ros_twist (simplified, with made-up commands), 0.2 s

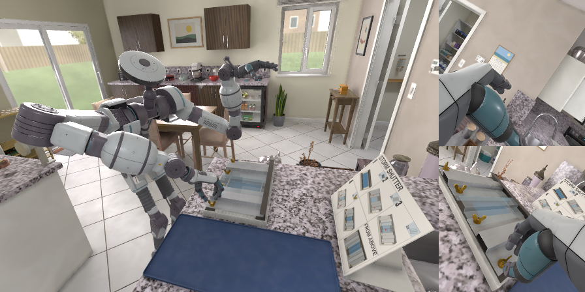R 645 -184 92, 7 8 -99, 63 77 11, 24, tips 21 36 153, 34 80 154, 9 80 154. L 654 373 564, 90 -35 -24, -42 -85 -33, 119, tips 21 14 152, 30 -130 154, 6 -130 154. Base. Camera 1141 -798 731, -52 74 -44, 83 56 -5

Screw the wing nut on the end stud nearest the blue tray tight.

right_twist: {linear: {x: -0.004, y: 0.002, z: 0.000}, angular: {x: 0.03, y: -0.01, z: 0.49}}
right_gripper: {position: 0.024}
right_thumb: {thumb_x: 0.000, thumb_y: 0.000, thumb_z: 0.000}
right_index: {index_x: 0.000, index_y: 0.000, index_z: 0.000}
right_middle: {middle_x: 0.000, middle_y: 0.000, middle_z: 0.000}
left_twist: {linear: {x: 0.000, y: 0.000, z: 0.000}, angular: {x: 0.00, y: 0.00, z: 0.00}}
left_gripper: {position: 0.119}
left_thumb: {thumb_x: 0.000, thumb_y: 0.000, thumb_z: 0.000}
left_index: {index_x: 0.000, index_y: 0.000, index_z: 0.000}
left_middle: {middle_x: 0.000, middle_y: 0.000, middle_z: 0.000}
cmd_vel: {linear: {x: 0.000, y: 0.000}, angular: {z: 0.00}}
